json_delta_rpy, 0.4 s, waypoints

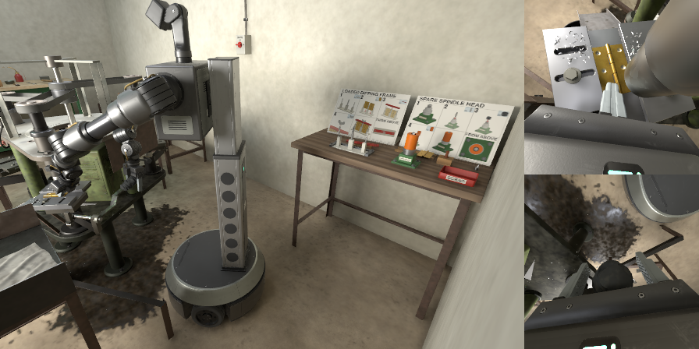R 419 -67 646, 8 12 -99, -86 51 -1, 82. L 718 67 666, 62 -18 -76, -27 -96 1, 0. Base. Camera -327 1132 1330, 5 -90 -44, -100 -6 0

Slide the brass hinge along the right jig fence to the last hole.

{"right": {"position": {"x": 0.5, "y": 0.2, "z": -0.4}}, "left": {"position": {"x": 0.2, "y": 1.9, "z": 5.3}, "rotation": {"roll": 0.3, "pitch": 0.2, "yaw": 0.2}}, "base": {"forward": -0.1, "left": 0.0, "turn_left": 0.0}}
